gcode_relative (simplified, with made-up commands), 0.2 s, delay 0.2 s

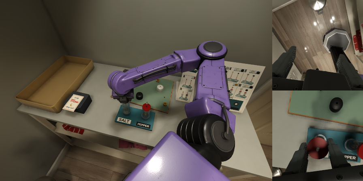R 426 -271 169, 25 -23 -94, -66 -75 0, 44. L 364 434 458, 0 0 -100, 0 -100 0, 94. Base. Head -43 50. Camera 107 -53 683, 47 -45 -76, -69 -73 0

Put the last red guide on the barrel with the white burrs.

T1 G91 G1 X-0.8 Y0.4 Z-4.6 A0.0 B0.0 C0.0 S35.4
